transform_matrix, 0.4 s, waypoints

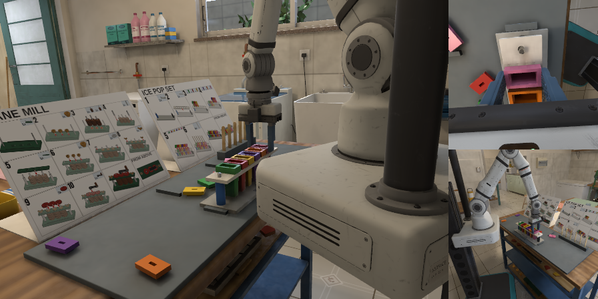R 456 -36 924, 1 -1 -100, -88 -48 0, 51. Base. Camera -287 516 1171, 83 -49 -26, -52 -86 -5
matrix: 0.476 -0.880 0.008 0.456 -0.880 -0.476 -0.009 -0.036 0.012 -0.003 -1.000 0.924; gripper: 0.051
base: 0.000 0.000 0.000

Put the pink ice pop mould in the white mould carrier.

matrix: 0.476 -0.880 0.008 0.456 -0.879 -0.476 -0.010 -0.036 0.013 -0.002 -1.000 0.923; gripper: 0.066
